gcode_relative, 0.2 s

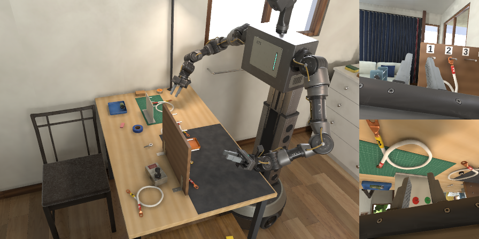R 434 -470 901, 63 21 -75, -42 90 -10, 32. L 606 336 1043, 87 -27 42, -23 -96 -14, 26. Base. Camera 1319 1087 1924, -43 -70 -57, -87 50 3

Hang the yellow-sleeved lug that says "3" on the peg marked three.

T1 G91 G1 X-7.4 Y-40.5 Z-21.0 A1.1 B6.2 C-8.3 S31.9
